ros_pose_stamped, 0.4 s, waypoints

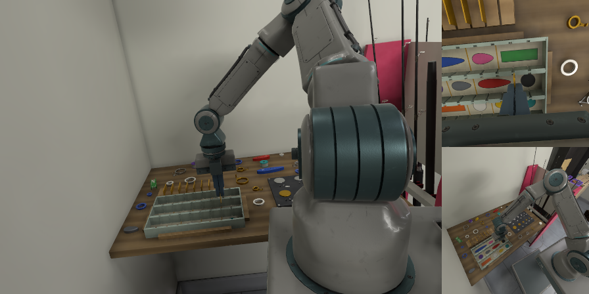R 327 -374 67, 0 0 -100, -98 -19 0, 1. Base. Camera 141 342 485, 21 -91 -35, -98 -18 -12
pose: {position: {x: 0.3268, y: -0.3737, z: 0.0666}, orientation: {x: 0.772, y: -0.635, z: 0.000, w: 0.002}}
gripper: {position: 0.0008}
base: {forward: 0.0000, left: 0.0000, turn_left: 0.000}

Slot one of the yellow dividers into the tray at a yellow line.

pose: {position: {x: 0.3248, y: -0.3657, z: 0.0631}, orientation: {x: 0.772, y: -0.635, z: -0.001, w: 0.000}}
gripper: {position: 0.0001}
base: {forward: -0.0001, left: 0.0000, turn_left: 0.000}
